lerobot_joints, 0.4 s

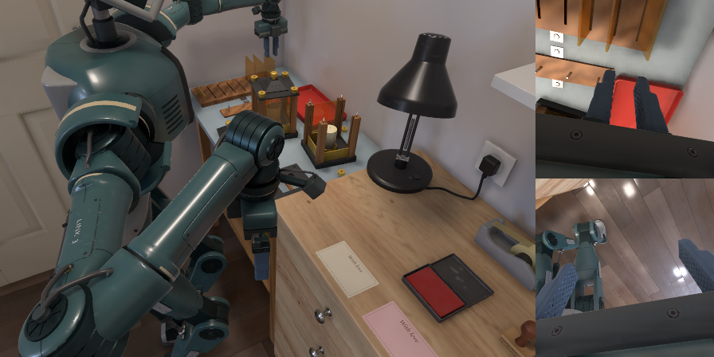R joints 111 92 -86 135 -73 108 -134, 269 -348 1076, 0 -1 -100, 0 -100 1, 110. L joints 72 74 -71 53 85 -88 87, 425 651 938, 1 1 -100, 95 32 1, 22. Torso joints 408. Base. Camera 233 -774 1597, 9 74 -67, 99 -13 0
{"right_j1.pos": 110.7, "right_j2.pos": 91.8, "right_j3.pos": -86.3, "right_j4.pos": 135.3, "right_j5.pos": -72.6, "right_j6.pos": 107.8, "right_j7.pos": -134.0, "right_grip.pos": 100, "left_j1.pos": 71.8, "left_j2.pos": 73.9, "left_j3.pos": -70.8, "left_j4.pos": 53.3, "left_j5.pos": 84.8, "left_j6.pos": -87.6, "left_j7.pos": 87.4, "left_grip.pos": 20, "t1.pos": 408.1, "forward.pos": 0.0, "left.pos": 0.0, "turn_left.pos": 0.0}

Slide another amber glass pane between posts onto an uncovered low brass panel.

{"right_j1.pos": 110.7, "right_j2.pos": 91.9, "right_j3.pos": -86.3, "right_j4.pos": 135.2, "right_j5.pos": -72.7, "right_j6.pos": 107.8, "right_j7.pos": -134.2, "right_grip.pos": 100, "left_j1.pos": 71.8, "left_j2.pos": 74.0, "left_j3.pos": -70.8, "left_j4.pos": 53.6, "left_j5.pos": 84.8, "left_j6.pos": -87.7, "left_j7.pos": 87.6, "left_grip.pos": 20, "t1.pos": 408.1, "forward.pos": 1.7, "left.pos": 42.6, "turn_left.pos": 0.0}
